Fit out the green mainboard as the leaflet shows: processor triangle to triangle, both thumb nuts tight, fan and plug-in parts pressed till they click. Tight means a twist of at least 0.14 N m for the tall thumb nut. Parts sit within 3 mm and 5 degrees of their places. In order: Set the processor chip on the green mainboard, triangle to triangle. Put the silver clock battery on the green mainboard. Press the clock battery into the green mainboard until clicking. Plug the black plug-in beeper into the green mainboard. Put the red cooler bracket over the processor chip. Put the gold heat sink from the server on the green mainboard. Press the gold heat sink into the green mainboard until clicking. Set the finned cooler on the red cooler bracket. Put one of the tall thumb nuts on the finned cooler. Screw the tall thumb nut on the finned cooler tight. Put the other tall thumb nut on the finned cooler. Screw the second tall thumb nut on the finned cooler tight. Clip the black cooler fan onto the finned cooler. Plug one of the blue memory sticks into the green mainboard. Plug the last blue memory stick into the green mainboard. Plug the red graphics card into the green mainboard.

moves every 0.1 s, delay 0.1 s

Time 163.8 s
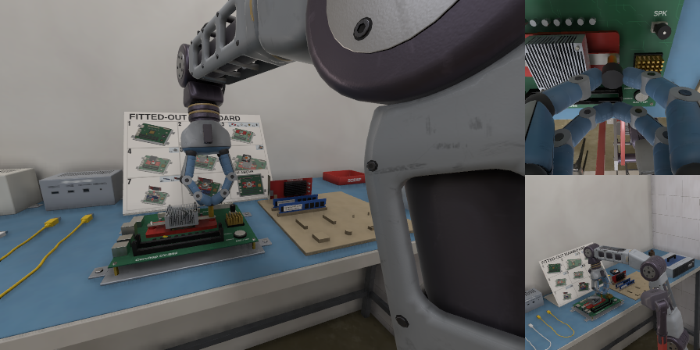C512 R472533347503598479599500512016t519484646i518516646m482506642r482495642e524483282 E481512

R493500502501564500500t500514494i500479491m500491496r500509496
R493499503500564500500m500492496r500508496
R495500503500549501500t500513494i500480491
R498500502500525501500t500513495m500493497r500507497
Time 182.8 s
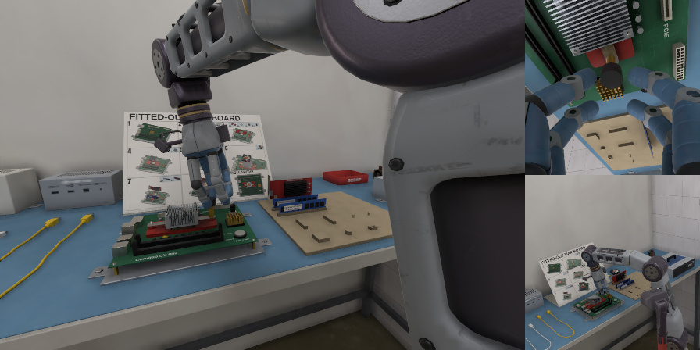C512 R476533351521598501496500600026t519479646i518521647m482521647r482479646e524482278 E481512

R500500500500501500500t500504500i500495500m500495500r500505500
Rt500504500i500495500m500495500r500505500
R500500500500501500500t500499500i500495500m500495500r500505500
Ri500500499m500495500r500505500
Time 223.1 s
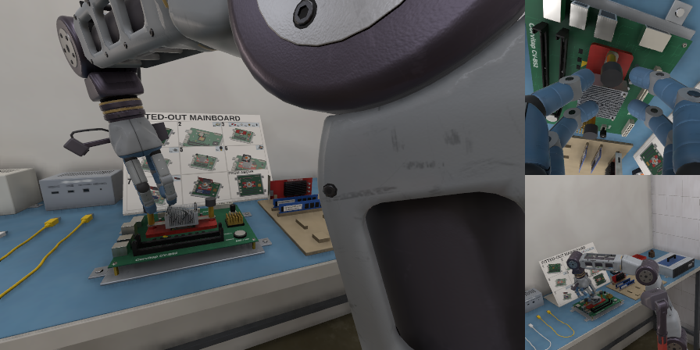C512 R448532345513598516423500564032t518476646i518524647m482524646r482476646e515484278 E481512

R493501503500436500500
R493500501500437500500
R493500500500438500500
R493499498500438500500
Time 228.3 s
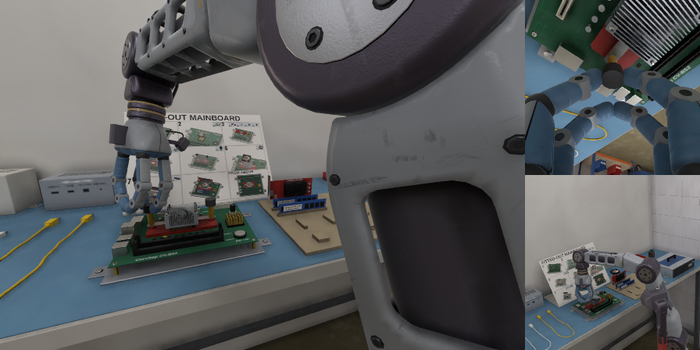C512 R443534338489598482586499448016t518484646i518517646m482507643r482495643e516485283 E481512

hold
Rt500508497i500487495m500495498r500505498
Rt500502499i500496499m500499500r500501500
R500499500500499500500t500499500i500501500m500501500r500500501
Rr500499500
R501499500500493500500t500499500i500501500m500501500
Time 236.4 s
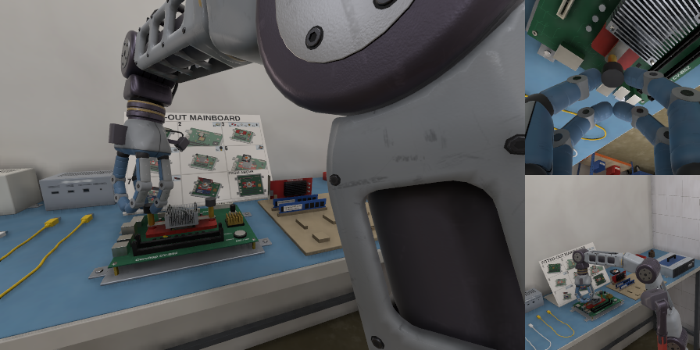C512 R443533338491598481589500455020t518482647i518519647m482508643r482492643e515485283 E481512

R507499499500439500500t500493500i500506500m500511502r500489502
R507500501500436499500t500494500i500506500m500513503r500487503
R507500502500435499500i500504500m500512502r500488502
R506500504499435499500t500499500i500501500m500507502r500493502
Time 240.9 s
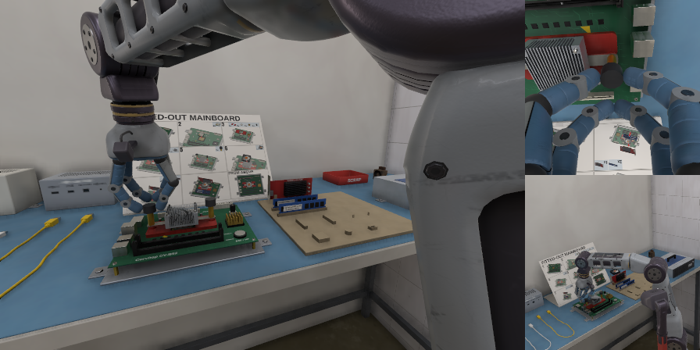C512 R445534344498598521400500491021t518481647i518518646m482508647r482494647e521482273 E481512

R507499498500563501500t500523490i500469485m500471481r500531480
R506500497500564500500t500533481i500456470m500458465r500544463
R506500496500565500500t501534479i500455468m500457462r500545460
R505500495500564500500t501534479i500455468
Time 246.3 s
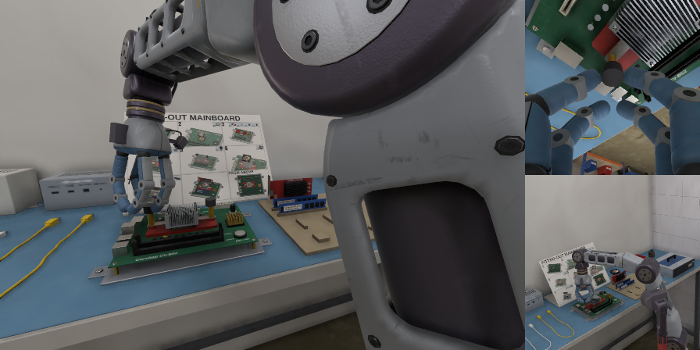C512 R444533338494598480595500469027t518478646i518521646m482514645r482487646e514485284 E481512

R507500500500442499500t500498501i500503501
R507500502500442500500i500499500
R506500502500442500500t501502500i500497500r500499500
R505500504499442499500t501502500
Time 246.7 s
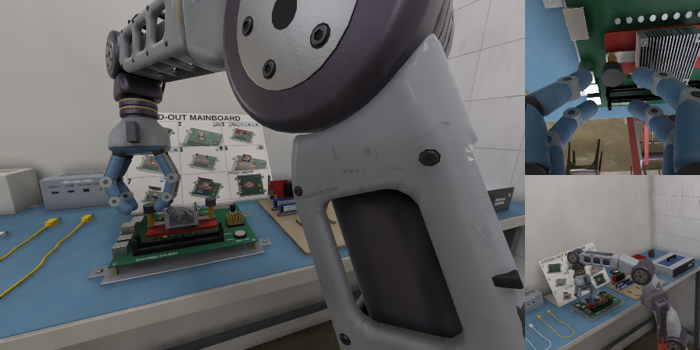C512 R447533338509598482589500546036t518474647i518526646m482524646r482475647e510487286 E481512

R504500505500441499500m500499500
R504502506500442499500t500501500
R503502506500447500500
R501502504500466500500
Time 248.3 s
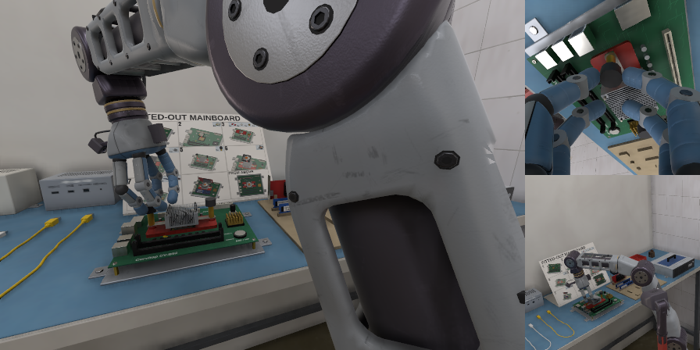C512 R449533341521598498510500600020t519481647i518516647m482517646r482486647e509487284 E481512

R500500500500502500500i500501500m500496501r500506500
Rm500495500r500505500
Rm500494499r500506499
R500500499500501500500m500494500r500504500
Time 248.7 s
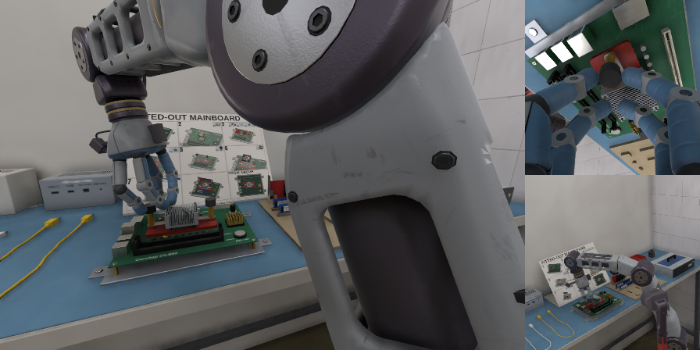C512 R449533341521598498512500599021t519480646i518517647m482512647r482493647e509487284 E481512

Rt500499500m500495500
R500500500500501500500m500495500
R499500499500514500500t500514495i500479491m500480489r500520489
R498500496500533500500t500528487i500462477m500464474r500537473
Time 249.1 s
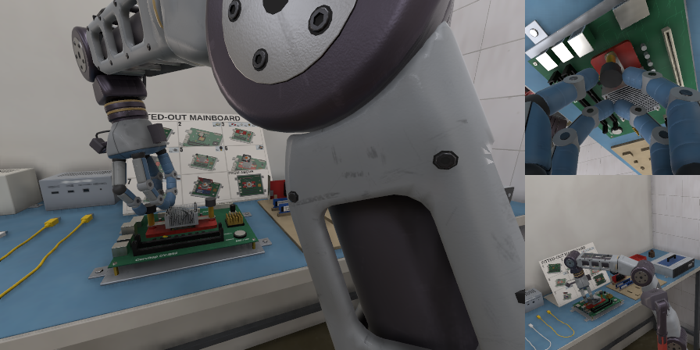C512 R449533341521598497514500599021t519480646i518517647m482508648r482494647e509487284 E481512

R498501495500548500500t500534480i500453465m500456461r500545459
R497500494500553501500t500532481i500454467m500457463r500544461
R497500495500541500500i500454467r500544461
R499499497500521500500
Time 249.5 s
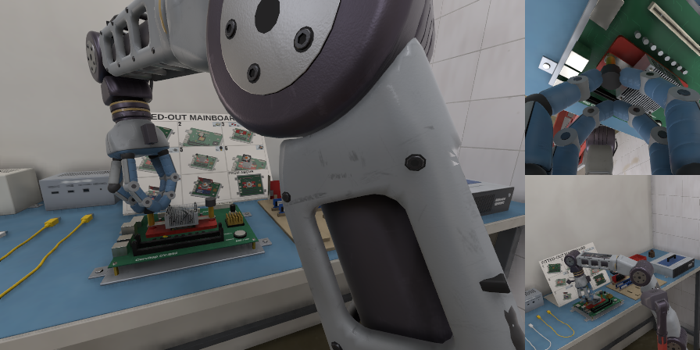C512 R448534339515598486570500572014t518484645i518514645m482505645r482496646e509487286 E481512

hold
hold
R500500500
hold
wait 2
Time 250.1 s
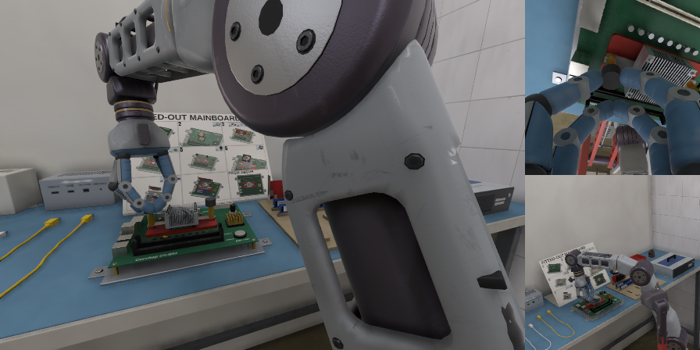C512 R448534339514598484576500565014t518484645i518514645m482505645r482496646e509487286 E481512

hold
Rt501519491i500471485m500473483r500528482
R500499499t500502499i500497499m500498499r500503499
R500499499500500500500t500499500i500500501m500502500r500499500
R500499499500499500500i500501500m500502500r500498500
Rt500500499m500501499r500498499
R500499500t500499500m500501500r500498500
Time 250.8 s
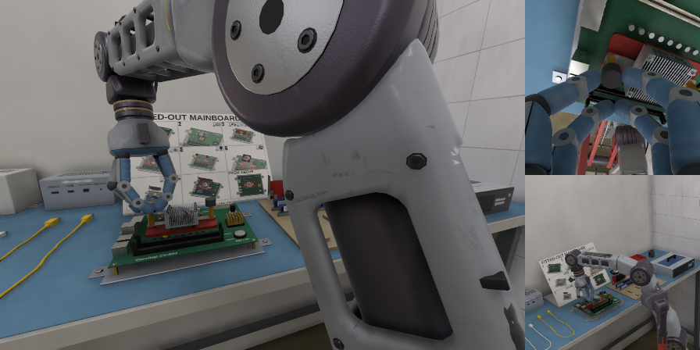C512 R448533339514598485576499565019t518482645i518517647m482509646r482494646e509487286 E481512

R500496500t500496500i500502499m500504500r500496500
R500491500t500490501i500508499m500511500r500489500
R500483500t501490501i500511500m500516500r500484500
R500478500i500507501r500484501
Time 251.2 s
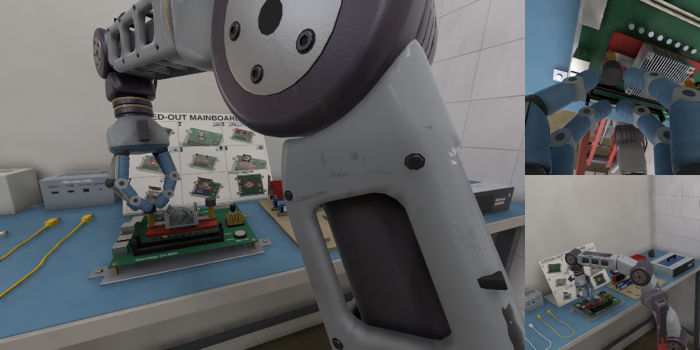C512 R448531339514598485576499565030t518476646i518521646m482515646r482487646e509487287 E481512

R500483500t501498501i500502501m500509501
Rr500495500
Rt500502500m500501500
Rt500502500
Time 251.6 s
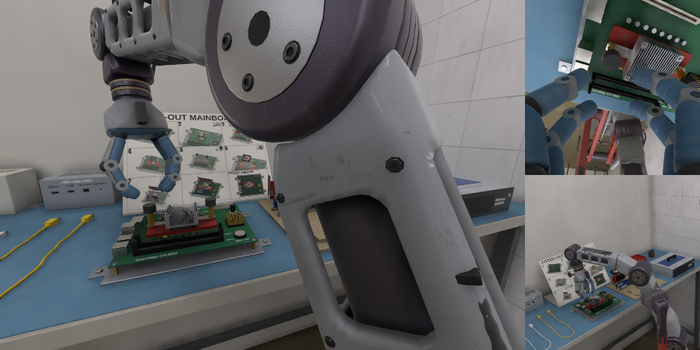C512 R448525339514598485576499565037t519473647i518526647m482525646r482475646e508488287 E481512

Rt500503500
Rt500502500
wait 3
R500499501
R500494501e500493501
R500487501e501484502
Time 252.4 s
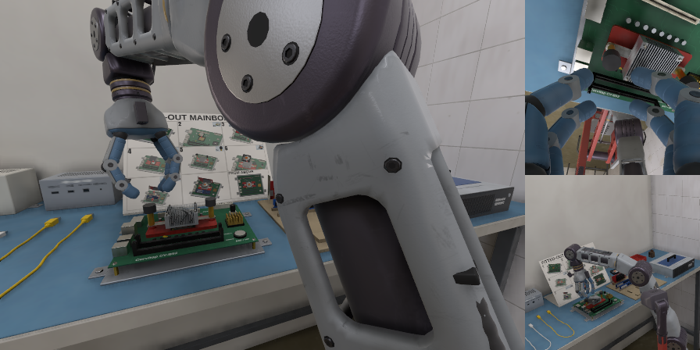C512 R448525339514598484576499565035t519475647i518526647m482525646r482474646e508488288 E481512

R500478501e502477502
R500473501e501476503
R500473500e501476503
R500476500e501476502
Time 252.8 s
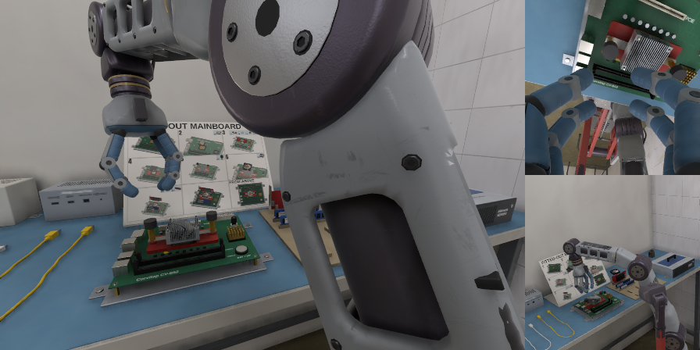C513 R452525336514598485576499565035t519475647i518526647m482525646r482474646e512488285 E481512

R500479500e502476501
R500479500e502476501
R500478499e502476501
R500479499e502476501
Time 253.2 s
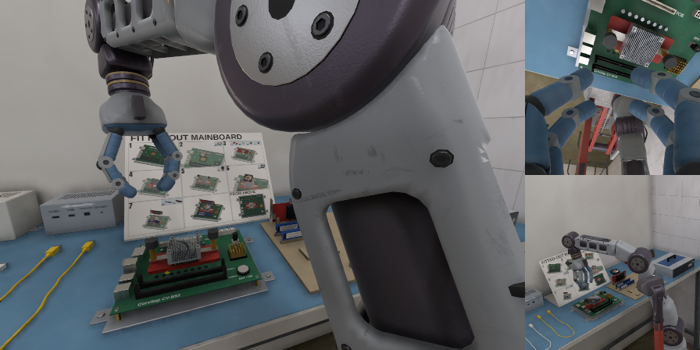C513 R448523333514598484576499565035t519475647i518526647m482525646r482474646e509485283 E481512

R500479499e502476501
R500479500e502476501
R500478499e502476500
R500480499e502476500
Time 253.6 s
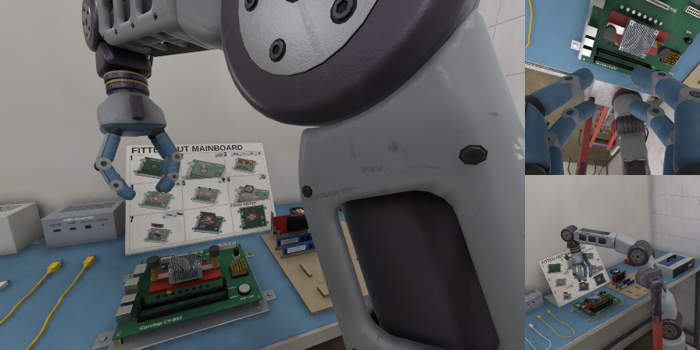C512 R449522334514598484576499565035t519475647i518526647m482525646r482474646e511483284 E481512

R500484499e503476499
R500491500e502484499
hold
R500501500
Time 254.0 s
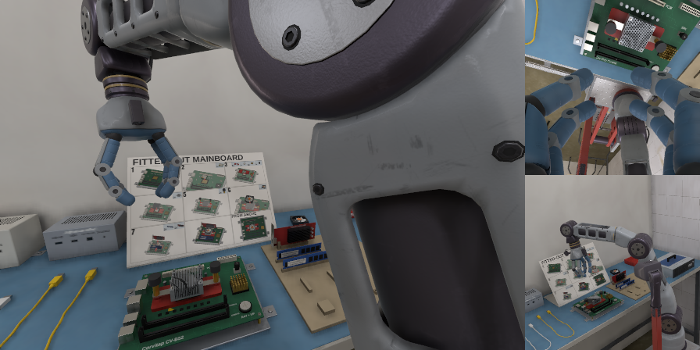C513 R449527334514598484577499564035t519475647i518526647m482525646r482474646e510486283 E481512

hold
hold
R516503512507503508500t500499500i500501500m500501500r500499500
R533507524514508515500t500495500i500504500m500505500r500496500
R547508532520511521500t500492500i500508500m500508500r500492500
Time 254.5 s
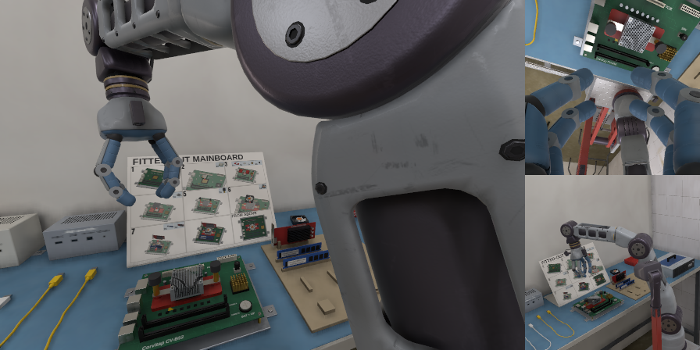C513 R452528336507599489579501562036t519474647i518526647m482526646r482474646e519483277 E481512

R548511535523512521500t500490500i500510500m500510500r500490500
R551510536526513520500t500489500i500511500m500511500r500489500
R550512537527513518500t500489500i500512500m500512500r500488500
R549513537527513515500
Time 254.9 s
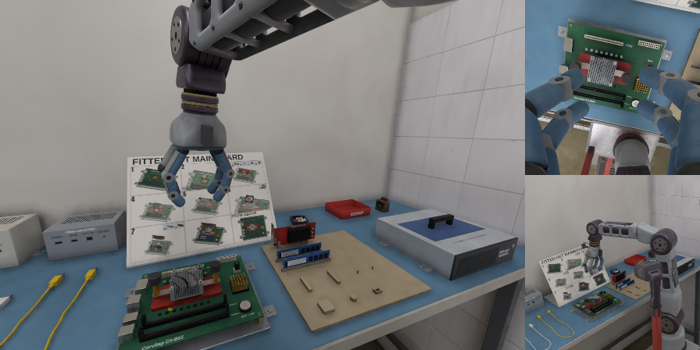C513 R470532351481596521587507549059t519462647i518537647m482537646r482463646e538480257 E481512

R547513538525512512500
R545513540522512508500
R544514542517512505500
R542515544512511501500
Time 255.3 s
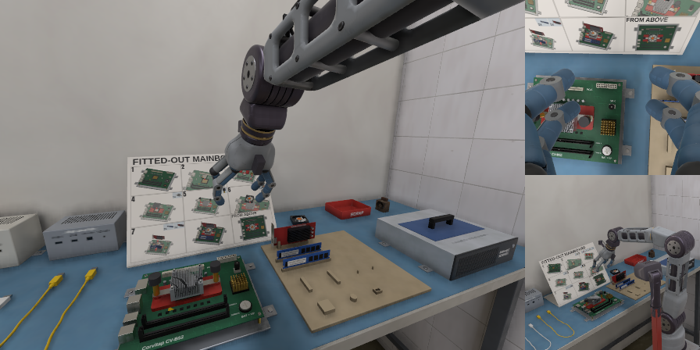C513 R489537368474581553593507536071t519456647i518544647m482544646r482456646e541481246 E481512

R540516546507510499500
R538517548501510497500
R536517549496509496500
R534517551490508494500
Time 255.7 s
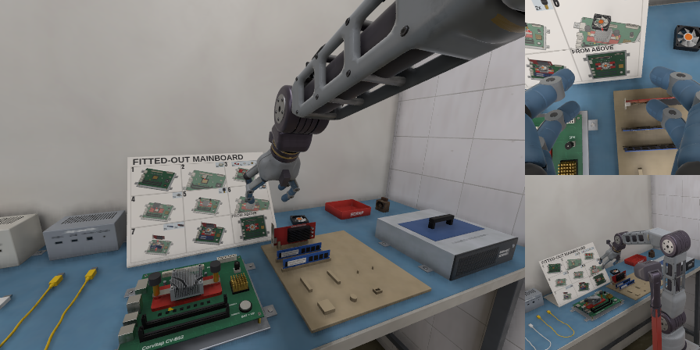C513 R505543386482577561597504523071t519456647i518544647m482544646r482456646e536480259 E481512

R532517552486507494500
R530518553481506494500
R528518553478505495500
R526518550478505496500
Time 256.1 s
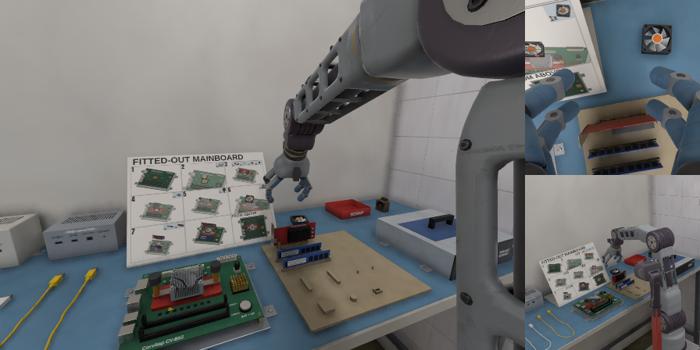C513 R518550406493590543599501515071t519456647i518544647m482544646r482456646e533484290 E481512

R524519547479505497500
R521518542481504497500
R520520540482503498500
R518523535485503498500
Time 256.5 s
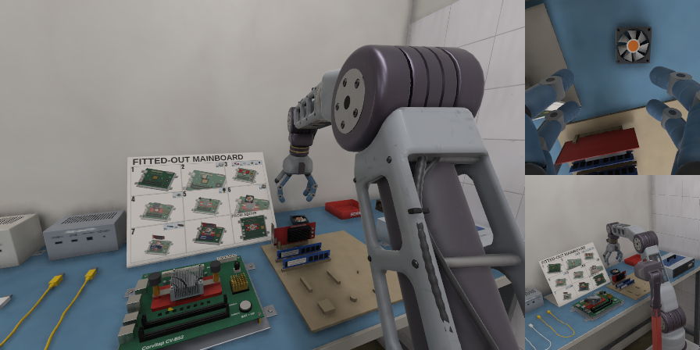C513 R527558423498599516600500509071t519456647i518544647m482544646r482456646e534500322 E481512

R516529531486503499500
R509533519
R504535508496501500500
R500522500
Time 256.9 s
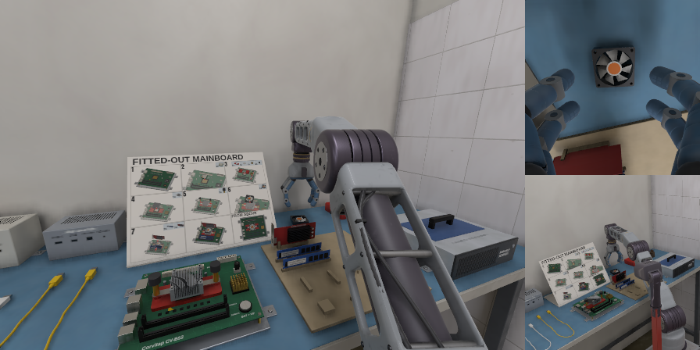C513 R533570433499600500600501506071t519456647i518544647m482544646r482456646e535515338 E481512

hold
hold
hold
hold
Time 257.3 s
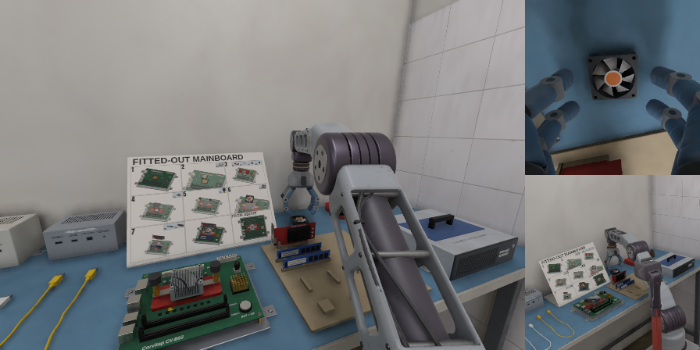C513 R533574433500600499600500505071t519456647i518544647m482544646r482456646e535515338 E481512

R500511501501498499500
R501521501501496499500
R500524501
R501517500
R500510500
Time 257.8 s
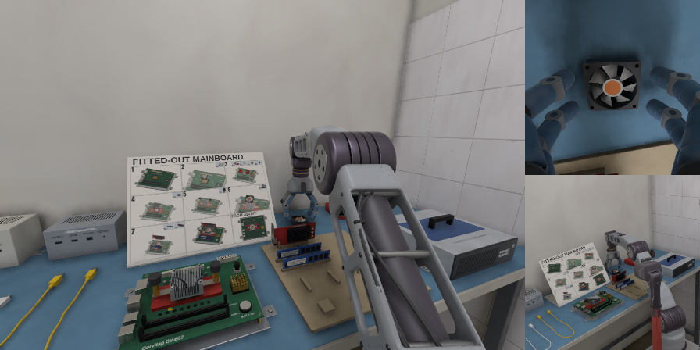C513 R533581433500600500600500509071t519456647i518544647m482544646r482456646e535515338 E481512

hold
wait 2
Rt500504500i500497500m500496500r500504500
Rt500507500i500493500m500495500r500507500
Rt500505500i500490500m500495500r500505500
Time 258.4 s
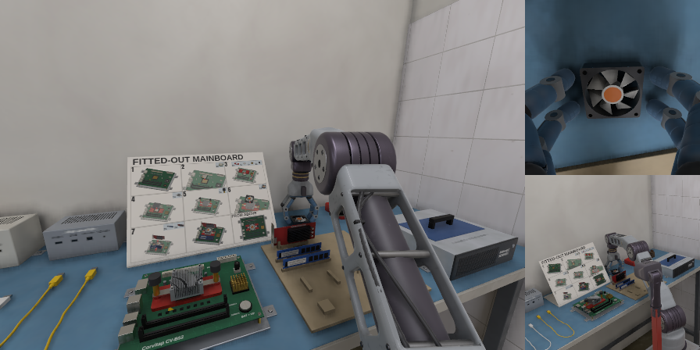C513 R533583433500600500600500509068t519458647i518543647m482542646r482458646e535514338 E481512

Rt500505500i500495500m500495500r500505500
Rt500505500i500495500m500495500r500505500
Rm500495500
Rt500504499i500492498m500493499r500507499
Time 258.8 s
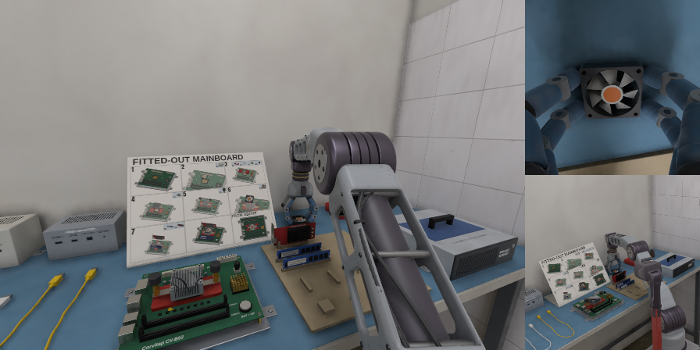C513 R533583433500600500600500509056t519464647i518536647m482537646r482464647e535514338 E481512

Rt500513497i500478495m500481496r500519496
Rt500522494i500467490m500469491r500531491
Rr500531491
Rt500520495i500471492m500473493r500528492
Rt500518496i500474493m500476494r500525493
Rt500516496i500476494m500478495r500523494
Rt500515497i500478495m500480496r500521495
Rt500514497i500479495m500481496r500520495
R500498500
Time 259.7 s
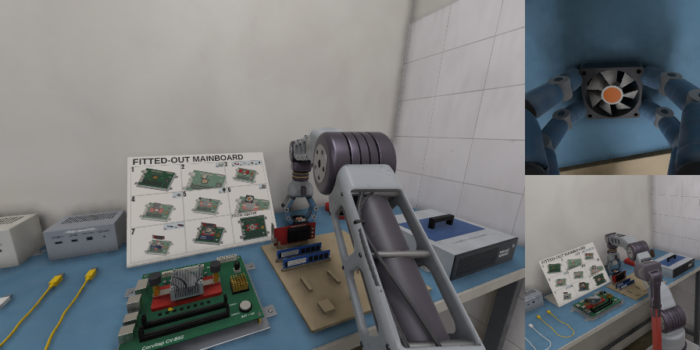C513 R533583433500600500600500509053t519465646i518534646m482535646r482465646e535514338 E481512

R500486500m500481496
R500470499
R498454495
R494447488
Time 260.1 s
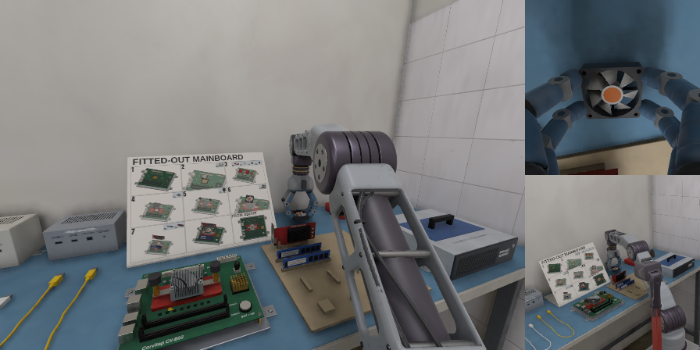C513 R533573433500600500600500509053t519465646i518534646m482535646r482465646e535514337 E481512

R487452474
R480463460
R475474449
R473482445500501500500
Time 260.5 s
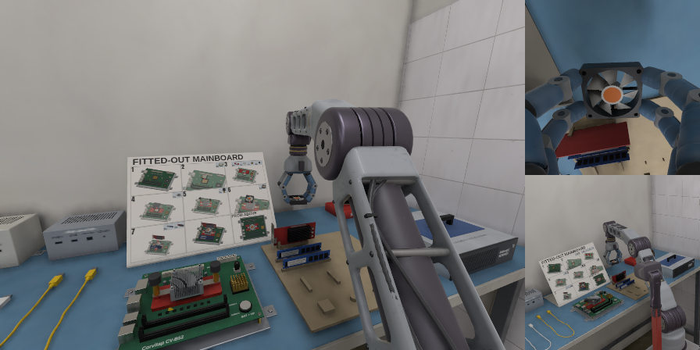C513 R526557419501600501600499509053t519465646i518534646m482535646r482465646e532501324 E481512

R472487444
R472489445
R470490446
R468491446499499501500
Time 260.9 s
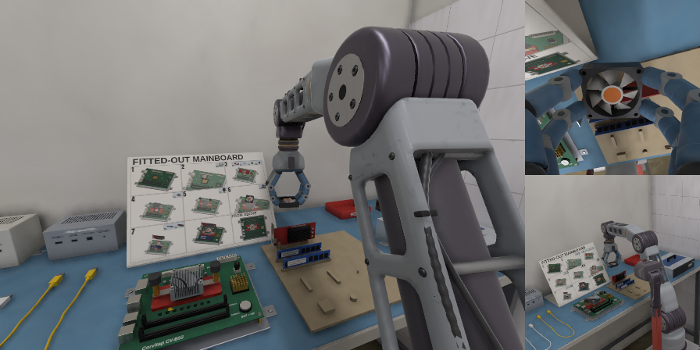C513 R514552397501600501600499508053t519465646i518534646m482535646r482465646e529489302 E481512

R465491448499498501500
R463491450499497501500
R460491452499496500500
R459491453499495500500
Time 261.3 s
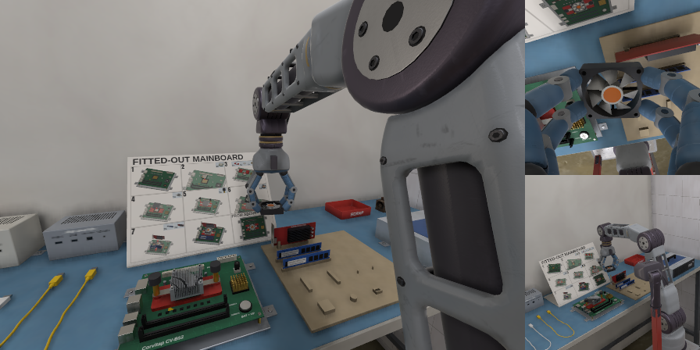C513 R499548376500600501599500512053t519465646i518534646m482535646r482465646e528484285 E481512

R457491455500494500500
R455491457500494501500
R453491459499493501500
R453493460499493501500
